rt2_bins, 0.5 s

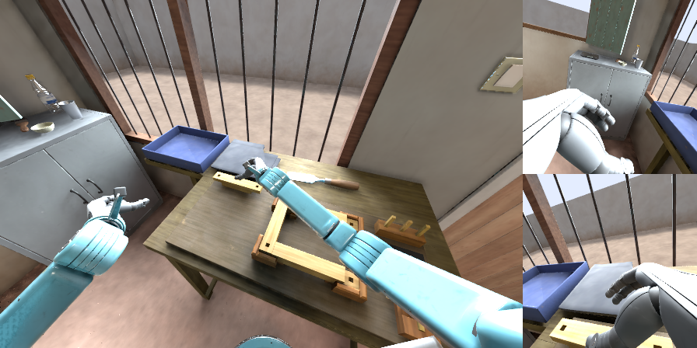R 664 -13 117, 41 71 -58, 86 -50 0, 60, tips 15 9 124, 21 84 125, 4 84 126. L 505 299 190, 79 -21 -57, -26 -97 0, 56, tips 15 -11 124, 21 -82 126, 4 -82 126. Base. Head -9 43. Camera 147 -12 577, 72 -11 -68, -15 -99 0

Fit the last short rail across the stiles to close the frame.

0 132 137 104 128 128 128 95 128 128 128 128 128 128 128 128 128 128 128 128 128 128 128 106 128 128 128 128 128 128 128 128 128 128 128 128 128 128
